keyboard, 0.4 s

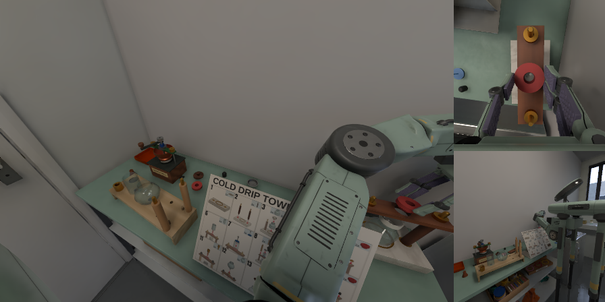R 515 348 259, -31 95 9, 32 1 95, 48. Base. Camera 1347, 0 58 82, 100 0 0

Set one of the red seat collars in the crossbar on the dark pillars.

> d1 x12
